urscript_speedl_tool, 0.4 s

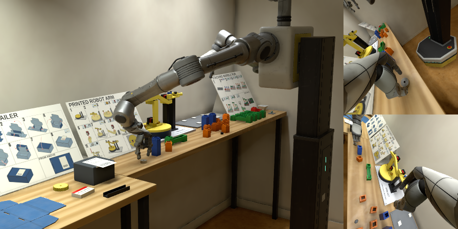R 187 282 2494, 1 100 0, -99 0 -13, 22, tips 14 24 134, 16 78 135, 7 46 80, -11 43 71. L -126 565 1925, 0 100 0, -59 0 -81, 26, tips 14 -21 134, 16 -80 136, 7 -47 80, -11 -44 71. Base. Camera 604, 0 20 98, 100 0 0

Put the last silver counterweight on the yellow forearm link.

speedl(in_tool([0.000, 0.000, 0.000, 0.00, 0.00, 0.00]), a=5) # right
rq_move(200) # right
set_thumb([0.000, 0.000, 0.000]) # right
set_index([0.000, 0.000, 0.000]) # right
set_middle([0.000, 0.000, 0.000]) # right
set_ring([0.000, 0.000, 0.000]) # right
speedl(in_tool([-0.003, -0.004, 0.006, 0.00, 0.00, 0.00]), a=5) # left
rq_move(190) # left
set_thumb([0.000, 0.000, 0.000]) # left
set_index([0.000, 0.000, 0.000]) # left
set_middle([0.000, 0.000, 0.000]) # left
set_ring([0.000, 0.000, 0.000]) # left
set_base([0.000, 0.000, 0.000])
